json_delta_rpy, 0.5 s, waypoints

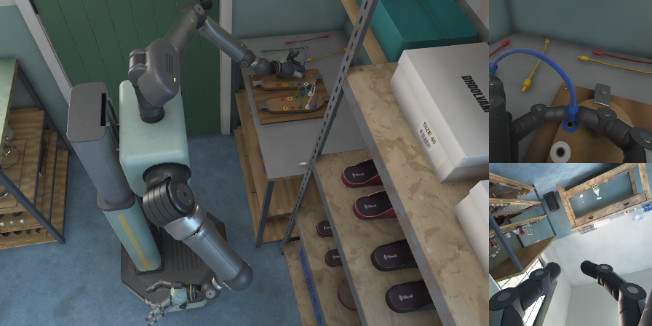R -78 -310 567, -99 9 -7, -11 -95 30, 22, tips 0 -21 145, 23 103 129, 0 19 147, -23 103 129. L 696 525 841, 91 24 -35, 26 -97 1, 6, tips 0 14 129, 23 -84 143, 0 -10 132, -23 -78 146. Base. Camera 152 -725 2089, 13 53 -84, 98 -17 4

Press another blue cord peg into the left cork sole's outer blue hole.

{"right": {"position": {"x": -0.1, "y": 0.1, "z": 0.1}, "rotation": {"roll": 0.1, "pitch": 0.0, "yaw": 0.0}, "thumb": {"thumb_x": 0.0, "thumb_y": -0.1, "thumb_z": 0.0}, "index": {"index_x": 0.0, "index_y": 0.0, "index_z": 0.1}, "middle": {"middle_x": 0.0, "middle_y": 0.1, "middle_z": -0.1}, "ring": {"ring_x": 0.0, "ring_y": 0.0, "ring_z": 0.1}}, "left": {"position": {"x": 0.2, "y": -0.6, "z": -11.6}, "rotation": {"roll": 0.5, "pitch": 0.0, "yaw": 0.0}, "grip": 0.00, "thumb": {"thumb_x": 0.0, "thumb_y": -11.1, "thumb_z": -7.5}, "index": {"index_x": 0.0, "index_y": -5.0, "index_z": -3.4}, "middle": {"middle_x": 0.0, "middle_y": 18.0, "middle_z": -13.0}, "ring": {"ring_x": 0.0, "ring_y": 0.7, "ring_z": 0.1}}, "base": {"forward": 0.0, "left": 0.1, "turn_left": 0.0}}
